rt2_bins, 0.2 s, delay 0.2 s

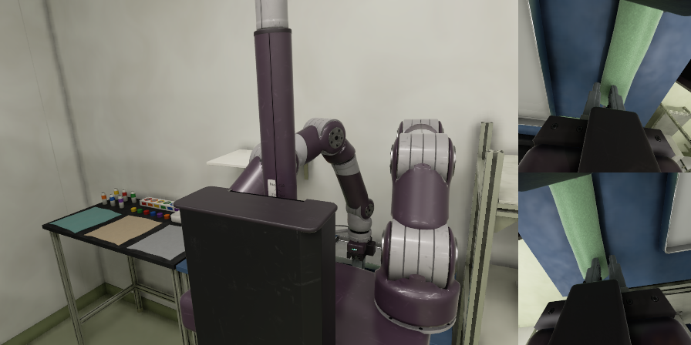R 444 -136 869, 0 0 -100, 100 -1 0, 18. L 443 6 868, 0 0 -100, -100 0 0, 18. Base. Camera -503 -240 1480, 82 51 -27, 51 -86 -6

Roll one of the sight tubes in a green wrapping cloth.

0 128 129 128 128 128 128 205 129 128 128 128 128 128 205 128 128 128
